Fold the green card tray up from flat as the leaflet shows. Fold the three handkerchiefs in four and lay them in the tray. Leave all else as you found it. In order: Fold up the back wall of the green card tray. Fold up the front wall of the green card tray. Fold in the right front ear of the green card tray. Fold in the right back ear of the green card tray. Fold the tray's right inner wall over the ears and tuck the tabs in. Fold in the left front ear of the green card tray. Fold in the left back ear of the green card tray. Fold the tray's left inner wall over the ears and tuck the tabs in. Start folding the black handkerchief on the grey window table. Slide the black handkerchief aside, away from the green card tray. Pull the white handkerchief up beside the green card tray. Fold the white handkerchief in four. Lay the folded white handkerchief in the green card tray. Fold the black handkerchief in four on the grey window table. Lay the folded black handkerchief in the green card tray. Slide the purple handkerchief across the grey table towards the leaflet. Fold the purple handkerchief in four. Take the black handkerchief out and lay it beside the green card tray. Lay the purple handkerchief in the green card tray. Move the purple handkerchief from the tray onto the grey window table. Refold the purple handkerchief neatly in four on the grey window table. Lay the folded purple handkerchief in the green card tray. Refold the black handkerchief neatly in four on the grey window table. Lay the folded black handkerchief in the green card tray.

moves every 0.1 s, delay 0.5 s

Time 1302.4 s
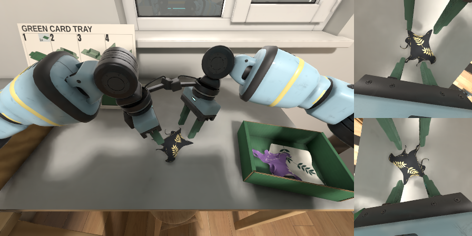C546 R506585317466592482457502590052e591546290 L486584312523597507534498406041e401550289 E500546

R499511499 L506509510500505502500
R500509500 L505507507500504502500
R500505500 L502504503
hold
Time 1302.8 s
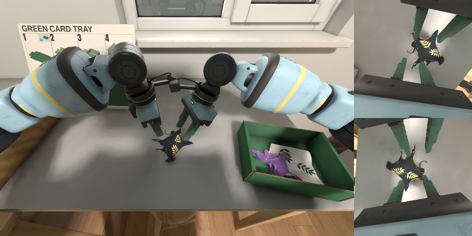C546 R503587317460590485471503596048e593548290 L487585319519598502522498403034e406549291 E500546

hold
R500501500
hold
R500502500
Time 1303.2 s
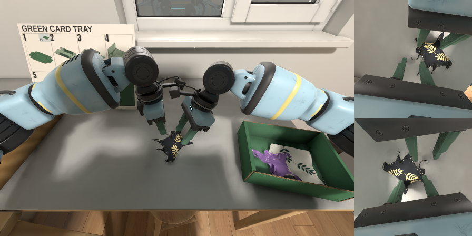C546 R503591316459590486473503596048e593551289 L489589323515599500514498401034e411549292 E500546

R500504500
R500507500
R500508500
R500509500
R500510500 L500501501
hold
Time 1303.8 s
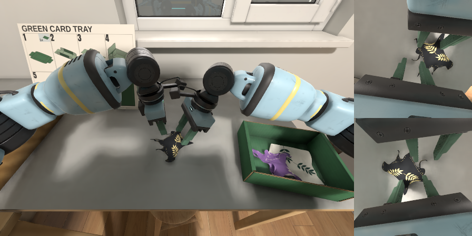C546 R503592316459590486473502596048e593551289 L489590323515599500514498401034e411549292 E500546

hold
hold
hold
hold
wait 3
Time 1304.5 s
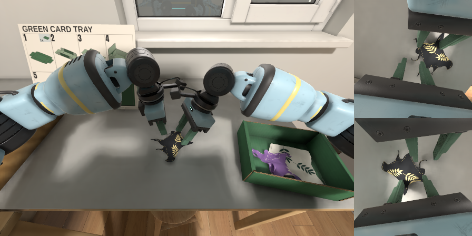C546 R503592317458590487473501596048e594552289 L489590323515599500514498401034e411549293 E500546

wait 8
L501504501
L501508501
L501510501
L501509501
L501506501
hold
hold
hold
hold
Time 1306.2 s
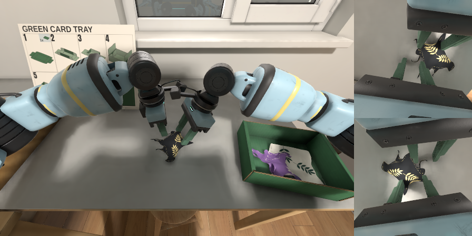C546 R503592317458590487473501596048e594552289 L490592323515599500514498401034e411551293 E500546

hold
L500501502
hold
L500501501
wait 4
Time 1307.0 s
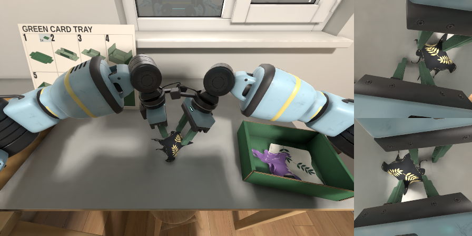C546 R503592317458590487473501596048e594552289 L490593323515599500514498401034e412551293 E500546

L500502501
hold
L500503501500500500492
L500503500
L500502499499500500488
L500502498
L500502498499500500494
L501502497
L501502497499500500494
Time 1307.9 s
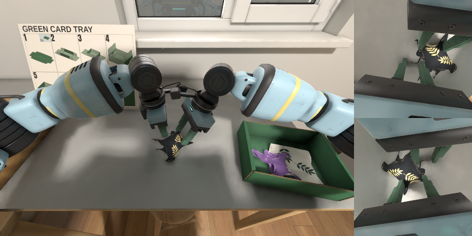C546 R503592317458590487473501596048e594552289 L490594324515599501514499401026e412551293 E500546

L501502497
hold
L500502498499500500497
L500502498
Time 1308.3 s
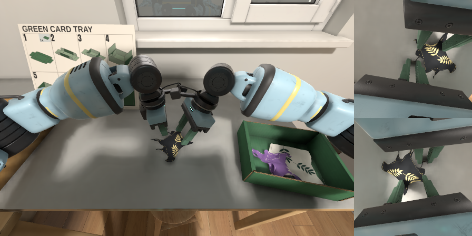C546 R503592317458590487473501596048e594552289 L490594323515599501514499401014e411552293 E500546

L500502498
hold
L500502499
hold
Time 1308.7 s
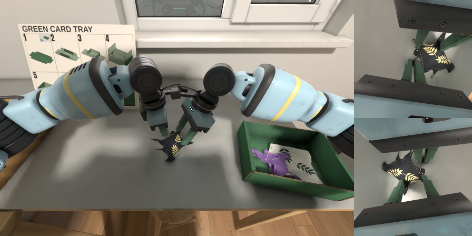C546 R503592317458590487473501596048e594552289 L490594322515599500514498401002e411552293 E500546

hold
hold
hold
hold
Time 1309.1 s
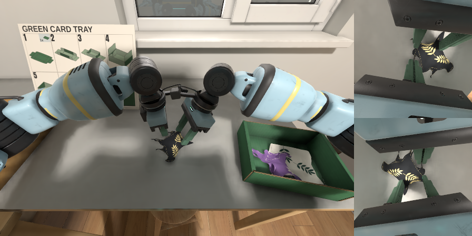C546 R503592317458590487473501596048e594552289 L490594321515599500514498401002e411552293 E500546

hold
L499501500
L498499500
L495498500
L494497499500499500500
L493497498
L493497498500499500500
L492498498500498500500
L492499497500498500500
